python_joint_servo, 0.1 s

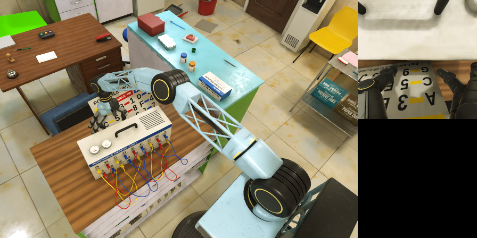R joints 2 80 19 48 -17 66 -64, 893 95 169, -20 3 -98, 23 97 -1, 100, tips 0 -63 176, 30 124 157, 0 60 178, -30 125 157. Torso joints 868. Base. Camera 147 449 1303, 36 -47 -80, -70 -71 9
arm.servo_j([0.033, 1.399, 0.328, 0.833, -0.304, 1.150, -1.122])
arm.gripper.move(0.100)
arm.move_thumb(0.000, -0.063, 0.176)
arm.move_index(0.030, 0.124, 0.157)
arm.move_middle(0.000, 0.060, 0.178)
arm.move_ring(-0.030, 0.125, 0.157)
torso.move(0.868)
base.move(0.000, 0.000, 0.000)

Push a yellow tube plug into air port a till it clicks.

arm.servo_j([0.035, 1.385, 0.329, 0.846, -0.303, 1.150, -1.120])
arm.move_middle(0.000, 0.061, 0.178)
torso.move(0.840)
